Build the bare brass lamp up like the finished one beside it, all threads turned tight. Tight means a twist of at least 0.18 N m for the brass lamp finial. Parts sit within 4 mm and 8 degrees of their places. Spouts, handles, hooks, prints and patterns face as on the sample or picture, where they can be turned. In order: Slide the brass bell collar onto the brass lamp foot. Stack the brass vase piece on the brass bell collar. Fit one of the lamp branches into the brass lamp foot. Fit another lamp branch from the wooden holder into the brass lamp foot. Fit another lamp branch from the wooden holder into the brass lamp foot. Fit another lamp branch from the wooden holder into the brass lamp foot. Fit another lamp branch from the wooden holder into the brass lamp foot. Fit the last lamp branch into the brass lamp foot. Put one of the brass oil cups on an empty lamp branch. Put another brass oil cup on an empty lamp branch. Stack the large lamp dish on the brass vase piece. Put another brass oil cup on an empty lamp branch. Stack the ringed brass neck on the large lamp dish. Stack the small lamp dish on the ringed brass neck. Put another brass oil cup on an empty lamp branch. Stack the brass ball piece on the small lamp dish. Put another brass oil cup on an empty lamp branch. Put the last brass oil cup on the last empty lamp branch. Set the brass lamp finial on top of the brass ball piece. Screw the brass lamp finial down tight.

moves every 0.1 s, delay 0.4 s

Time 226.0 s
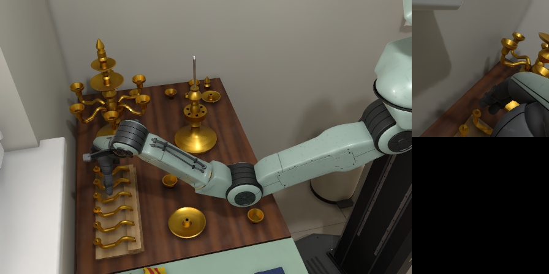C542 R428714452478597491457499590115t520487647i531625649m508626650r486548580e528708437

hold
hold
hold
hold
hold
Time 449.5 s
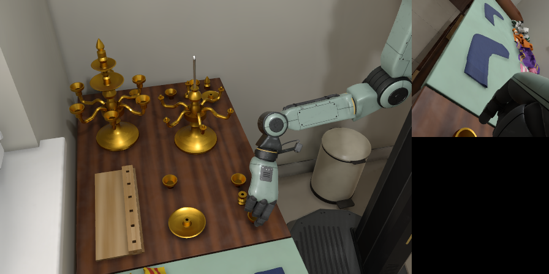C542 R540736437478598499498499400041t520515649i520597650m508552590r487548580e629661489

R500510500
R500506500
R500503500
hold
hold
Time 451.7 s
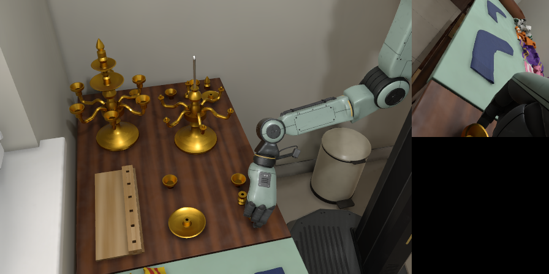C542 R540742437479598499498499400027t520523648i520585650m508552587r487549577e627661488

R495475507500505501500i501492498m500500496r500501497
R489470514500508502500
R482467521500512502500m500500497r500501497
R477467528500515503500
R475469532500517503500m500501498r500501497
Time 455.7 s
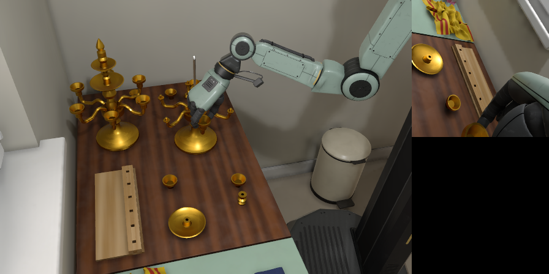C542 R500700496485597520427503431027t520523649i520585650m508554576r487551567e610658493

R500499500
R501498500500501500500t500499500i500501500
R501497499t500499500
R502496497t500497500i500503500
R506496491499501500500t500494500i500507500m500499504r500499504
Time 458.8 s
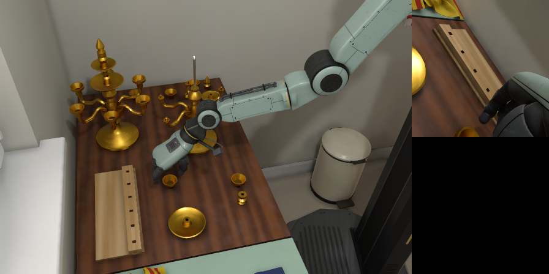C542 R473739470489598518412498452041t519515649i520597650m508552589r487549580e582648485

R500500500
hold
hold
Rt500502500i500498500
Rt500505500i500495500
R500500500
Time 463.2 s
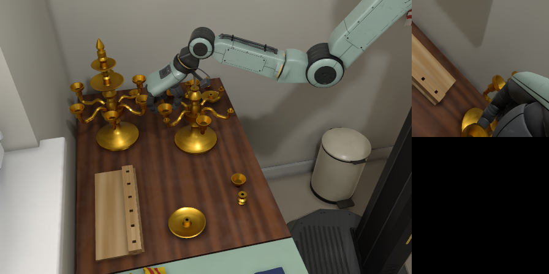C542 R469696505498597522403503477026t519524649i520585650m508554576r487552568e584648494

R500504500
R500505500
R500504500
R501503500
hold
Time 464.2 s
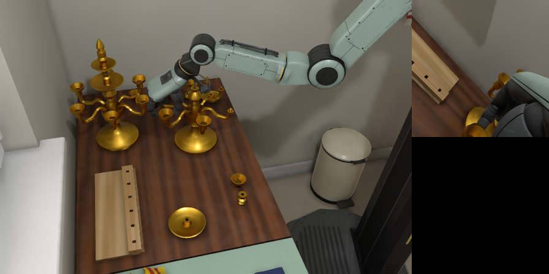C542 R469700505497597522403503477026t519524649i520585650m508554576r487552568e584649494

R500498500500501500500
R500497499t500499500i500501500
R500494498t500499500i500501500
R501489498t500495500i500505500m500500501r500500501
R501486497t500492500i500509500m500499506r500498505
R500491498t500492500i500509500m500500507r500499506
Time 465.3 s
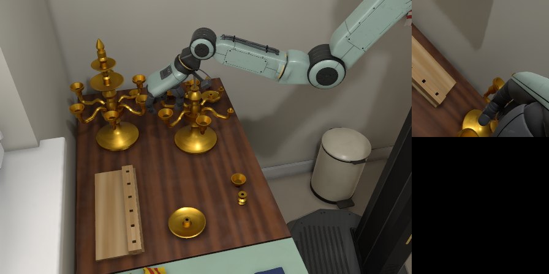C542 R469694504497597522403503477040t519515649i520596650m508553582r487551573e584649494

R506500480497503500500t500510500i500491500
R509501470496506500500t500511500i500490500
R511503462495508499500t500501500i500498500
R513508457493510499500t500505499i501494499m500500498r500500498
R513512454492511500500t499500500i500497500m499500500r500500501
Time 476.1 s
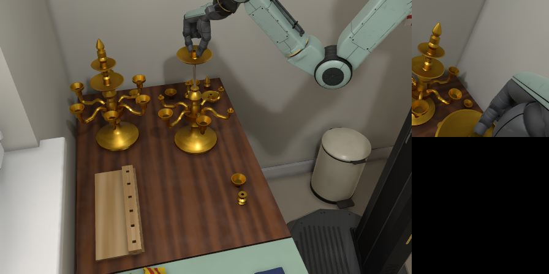C542 R493657528487599491431498572006t519538648i521574650m508554576r486552567e592652498

R501536500
R501532500
R501526500
R501519500
R501512500
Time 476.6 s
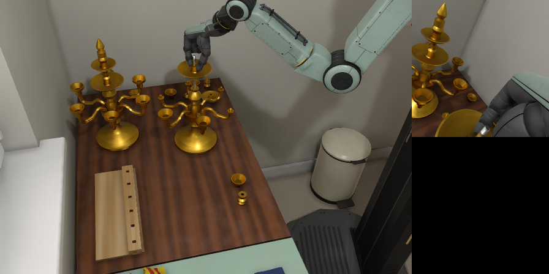C542 R493673528488599491431498572006t519538648i521574650m508554576r486552567e600655497

R501507500
R501504500
hold
hold
hold
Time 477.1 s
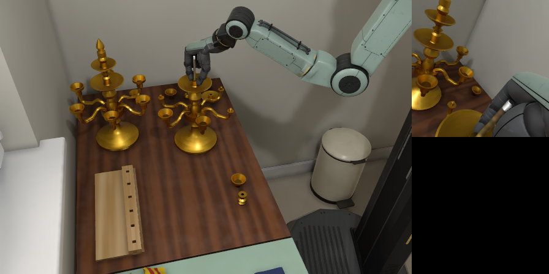C542 R493683527487599491431498573006t519538648i521574650m508554576r486552567e604656496

Rt505524492
R501499500t504518494i503483494
R501499500501499500500t501506498i501494498
Rt499500500i500501500
R501499500500500500500t500499500
R501498501t500499500
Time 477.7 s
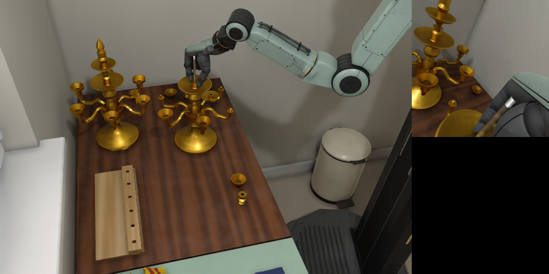C542 R493684528487599491431498573006t520538648i521574650m508554576r486552567e604657496

R501497501i500500499
R503495502t499497500i499502500
R507490503500501500500t500493500i499507500m500499503r500498504
R513486503t500490500i499510500m500499505r500497507
R522485499500503500500t500489500i499512500m500499509r500497508
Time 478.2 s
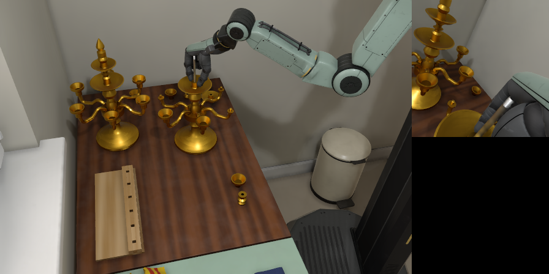C542 R494683528487599491431497572009t519536648i521575650m508554576r486552567e604657496

R530487492499505500500t500489500i499512500m500499509r500499507
R535496481499506500500t500489500i499512500m500500507r500499505
R535507471500506501500t501491500i500508500m500500505r500500504
R531516465500506501500
R527521463499506500500t500498500r500500501
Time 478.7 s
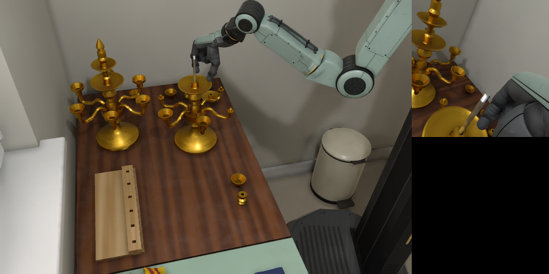C542 R503676528486599491434497575028t519523648i519590650m508552585r487549576e610658494

R522526463498505500500
R519530464498504500500
R516532464499504500500
R513532464499504500500
R510534465499503500500
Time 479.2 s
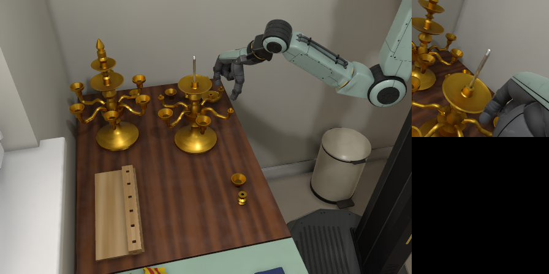C542 R520685509483598492443497582041t519515648i519597650m508552589r487548580e630661489

R508536466498502500500
R507538468498502500500
R505539470499502500500
R503540473499502500500
R502541475498501501500
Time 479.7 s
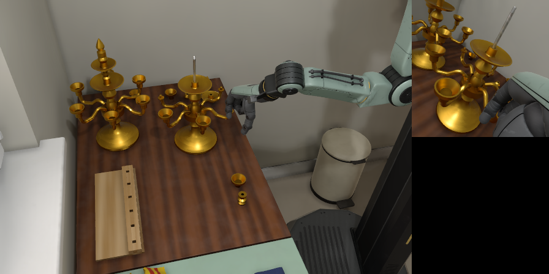C542 R527704490482598492449498586041t519515648i519597650m508552589r487548579e639660491

R502539481
R501536487499500500500
R500528493
R500520497
R500512499
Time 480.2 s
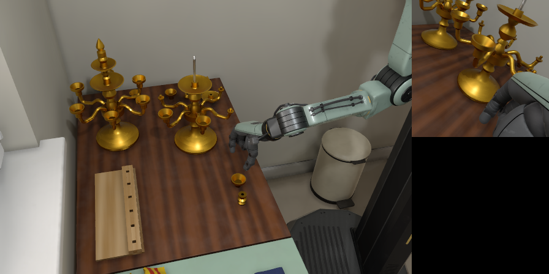C542 R529726476481598492452498588041t519515648i519597650m508552589r487548579e636661491

R500505499
hold
hold
hold
hold
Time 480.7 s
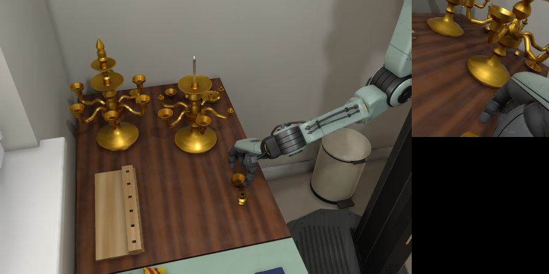C542 R529736473481598491452499588041t519515648i519597650m508552589r487548579e634661490

R500505501
R501509502
R500511501499500500500
R500511500
R500508500
R500504500
R500501500
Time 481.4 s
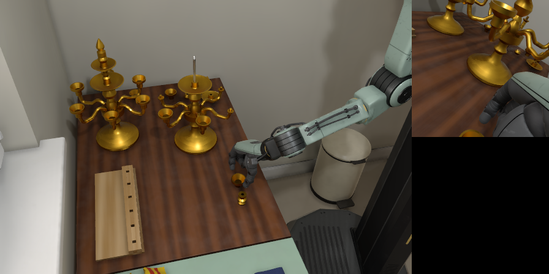C542 R530739474481598491452499588041t519515648i519597650m508552589r487548579e633661490

hold
hold
Rt500504500i500496500
Rt500506500i500495500
Ri500495500
Rt500504500i500495500
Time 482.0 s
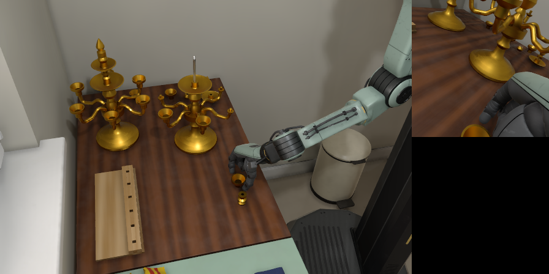C542 R529742474481598490452500588041t519515648i519597650m508552589r487548579e632661489

Rt500503500i500496500
Rt500503500i500496500
Rt500503500i500496500
Rt500504500i500496500
Rt500499500i500496500
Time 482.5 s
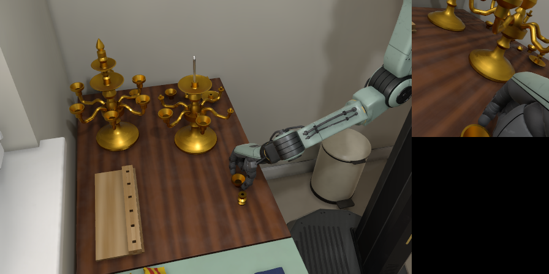C542 R529742474481598490452500588031t519521648i519590650m508552589r487548579e632661489

Ri500496500
Rt500503500i500498500
Rt501508499i501495499m500500497r500500497
R500499500t501509499i501494499m500499496r500500496
R500497500t501508499i501492499
R500491501m500500496r500500497
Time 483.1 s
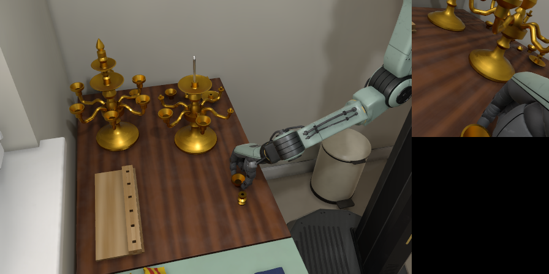C542 R529742474481598490452500588028t519522649i520585650m508552589r487548579e632661489

R499483503m500500496r500500497
R497477507500499500500m500500496r500500497
R495471513501497500500m500500496r500501497
R493467519501496500500m500500496r500501497
R492465524500496500500
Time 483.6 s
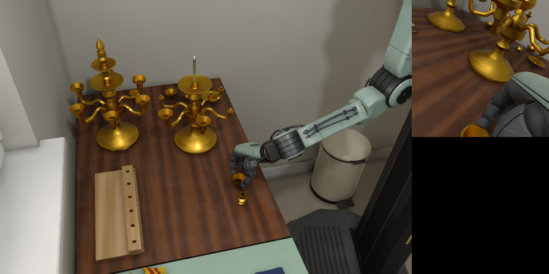C542 R529739474481598490452500588025t519524649i520585650m508552584r487549575e634661490

R492463528500496500500m500501497r500501497
R494463531501495500500
R495464533501495501500
R495466534501495502500m500501499r500502499
R496468535501494502500
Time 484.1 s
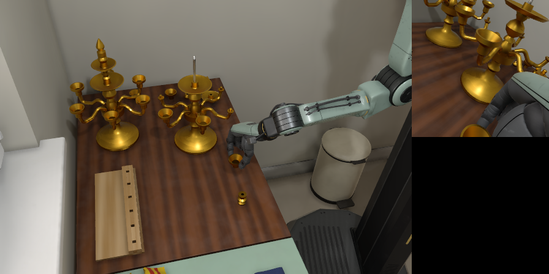C542 R526722484482598489447500585025t519524649i520584650m508552578r487550570e638660491

R498470537501494502500
R500473536500495502500
R501478534500496502500
R502487528501496502500
R502496521
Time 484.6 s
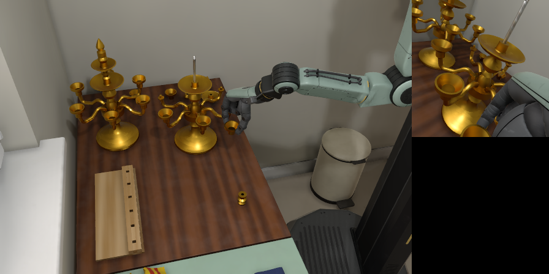C542 R523703503481597488438498578026t519524649i520584650m508554576r487552568e641660489

R502500514501499501500
R501501507
hold
R500500500500500500500
hold
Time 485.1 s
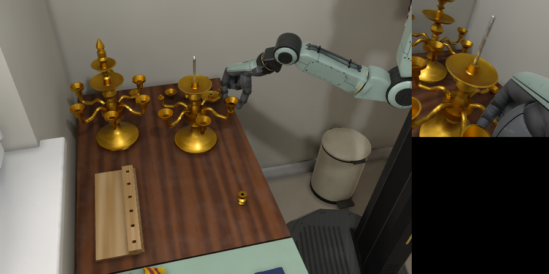C542 R523695518479597486432496574026t519524649i520584650m508554576r487552568e640660487

hold
R500501500501500501500
R500502499
R501503499
R501503500
R500503500
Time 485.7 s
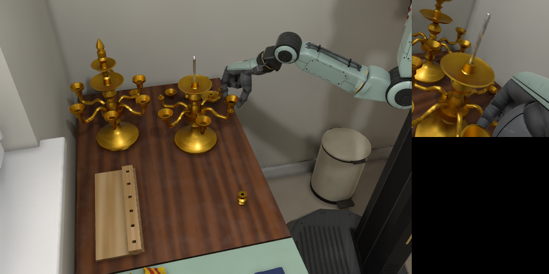C542 R523695519479597487432495573026t519524649i520584650m508554576r487552568e641660487

R500503500
R500505500
R500506500
R500504500
R500503500
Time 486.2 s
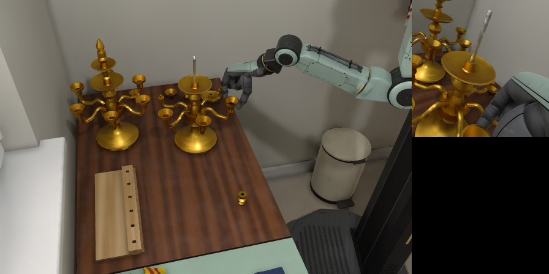C542 R523697519478597487432495573026t519524649i520584650m508554576r487552568e641660487

hold
hold
hold
Rt500504499i500496499
R500500500500499500500t500501500i500499500
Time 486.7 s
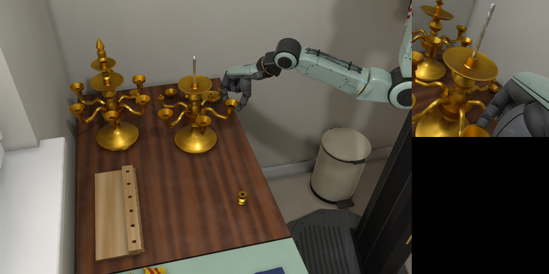C542 R523700519478597487432495573026t519524649i520584650m508554576r487552568e642660487

R500499500t500499500i500501500
R501498500500501500500
R501496501t500499500i500501500
R501495500t500499500i500501500
R499490495t500495500i500505500m500500501r500500501
R498487488t500492500i500509500m500499506r500498505
R496490476t501492500i500510500m500500507r500499506
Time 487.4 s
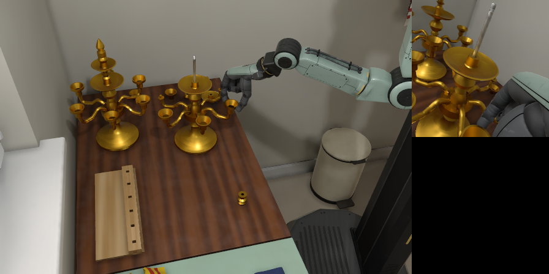C542 R523699519478597487432495573028t519523649i520586650m508554576r487552568e642660487

R495497466500499499500t501496500m500500507r500499506
R496505458m499500507r500499506
R497512454500499499500m499499506r500498505
R500517454r500498504
R503520455499500499500m500500502
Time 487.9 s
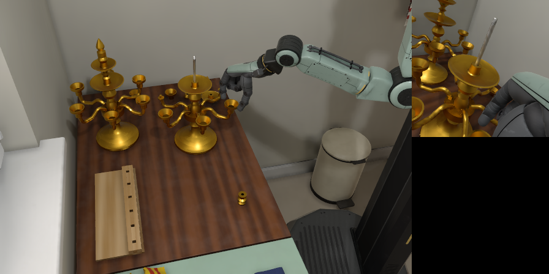C542 R522694511478597488432494573041t519515649i519596650m508553582r487551573e642660488

R505524457499500498500
R505526458
R507528459499499499500
R509530461
R509532464499500499500
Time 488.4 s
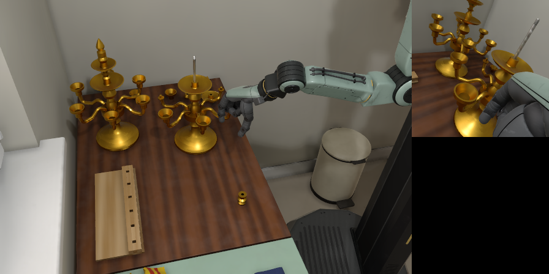C542 R523703486480597488432495573042t520514649i519597650m508552589r487548579e641660491

R509533466499500498500
R509531472
R508530479
R505525486
R502518493
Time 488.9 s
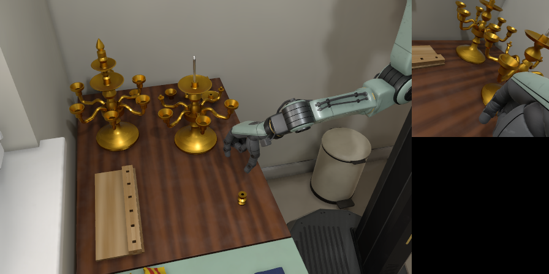C542 R528720465482598488432496573042t520514649i519597650m508553589r487548579e637660492

R501511497
R501505499
R500502500
hold
hold
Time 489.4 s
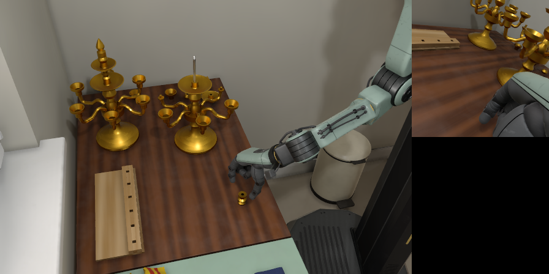C542 R531733456483598488432497573042t520514649i519597650m508553589r487548579e634661491

hold
R501503500499500499500t500504500i500497500
R501507500t500507500i500493500
R501510501t500510500i500490500
R500512500t500504500i500495500
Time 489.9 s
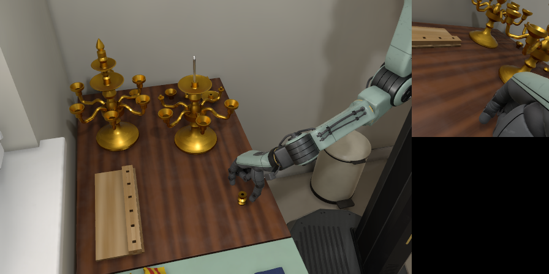C542 R531734456483598487431497573042t520514649i519597650m508553589r487548579e634661491

R500512500t499503500i500495500
R500509500t500503500
R500506500t500499500i500498500
R500503500t500504499i500494499m500500499r500500499
R500501500t500502500i500499500m500500501r500500501
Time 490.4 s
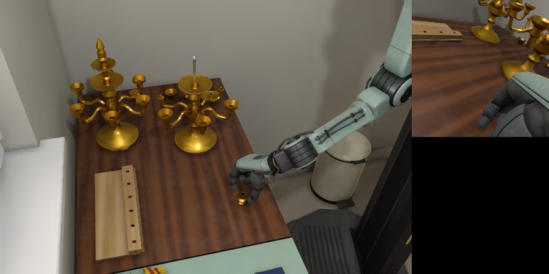C542 R531740456484598487431499573029t520522649i520589650m508552589r487548579e633661490

Rm500500501
Rm500500501r500500501
hold
Rt500501500i500497500
Rt500505500i500494500
Ri500494500
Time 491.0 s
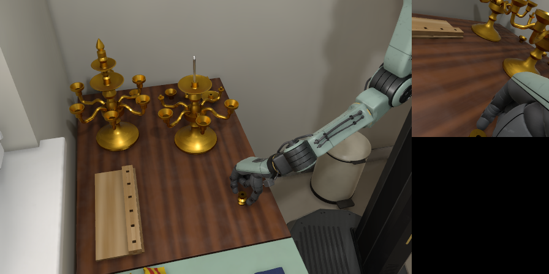C542 R531742456484598487431499573024t520526649i520586650m508552590r487548580e633661490

Rt500505500i501494500
Rt500504500i501494500
Rt500504500i501494500
Rt499504500i500494500
Rt499505500i500494500
Rt500505500i501494500
Rt500502500i501494500
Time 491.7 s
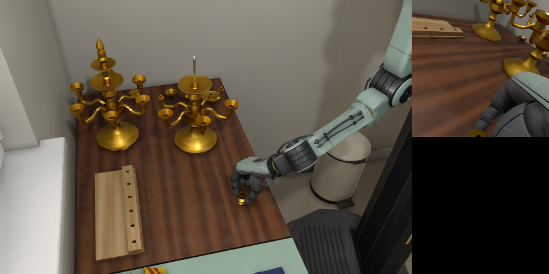C542 R531742456484598487431499573013t520532649i521577650m508552590r487548580e633661490

Rt501504499i501495498m500500499r500500499
Rt501509497i501491496m500500497r500500497
Rt502515496i502488495m500500496r500500496
R500497500t501513496m500500496r500500496
R500493500m500500496r500500496
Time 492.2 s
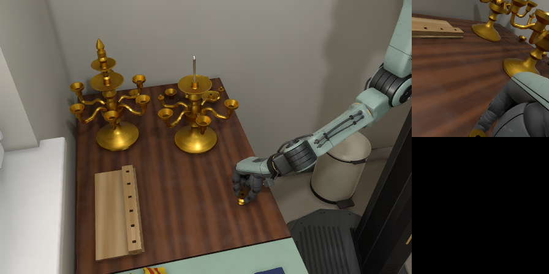C542 R531742456484598487431499573007t519535649i522571651m508552590r487548580e633661490

R500487500m500500496r500500497
R499479502m500500496r500500497
R496471504m500500496r500501497
R495465507
R493459512m500500496r500501497
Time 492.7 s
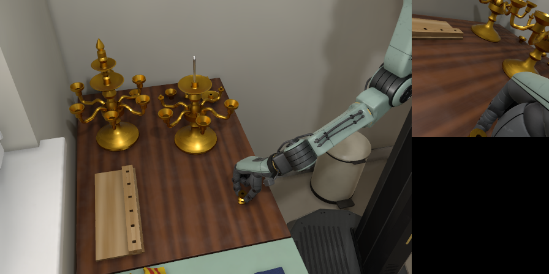C542 R531740456484598487431499573004t520538648i522570650m508553584r487548574e634661490

R489456516
R487456519m500501497r500501497
R486457521
R485459523
R484460525r500502499
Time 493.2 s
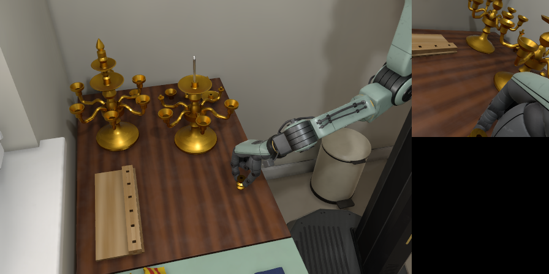C542 R528721460484598486431499573004t520538648i522570650m508553578r487549570e636661491

R484460527
R484461528
R484463529
R483463530
R483465531
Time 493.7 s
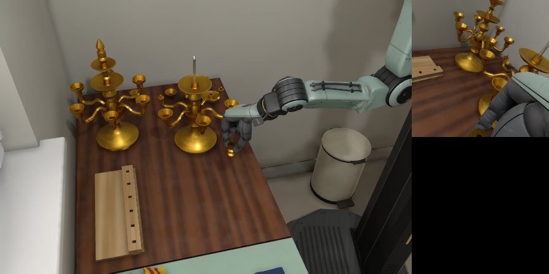C542 R520697473484598486431499573004t520538648i522570650m508554576r487551567e632661489

R483466532
R483466533
R483467534
R483469536
R483470537
